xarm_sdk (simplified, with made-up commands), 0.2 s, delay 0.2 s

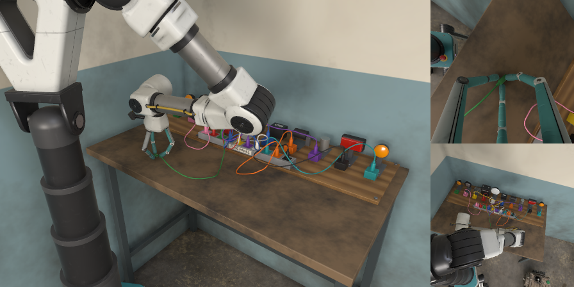R 373 -113 17, 28 18 -94, 87 -46 17, 18, tips 0 -16 199, 13 8 198, -13 8 200. Base. Camera -655 -488 608, 88 13 -46, 14 -99 -1
arm.set_servo_cartesian([373.4, -112.9, 17.1, 169.7, -16.6, 65.2])
arm.set_gripper_position(86)
arm.move_thumb(0.0, -15.5, 199.4)
arm.move_index(12.9, 7.5, 198.4)
arm.move_middle(-13.3, 7.8, 199.6)
base.move(0.0, 0.0, 0.0)

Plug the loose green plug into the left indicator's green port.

arm.set_servo_cartesian([375.2, -111.8, 12.3, 169.7, -16.7, 65.2])
arm.set_gripper_position(85)
arm.move_thumb(0.0, -13.0, 199.4)
arm.move_index(13.7, 8.0, 200.1)
arm.move_middle(-11.2, 6.2, 199.6)
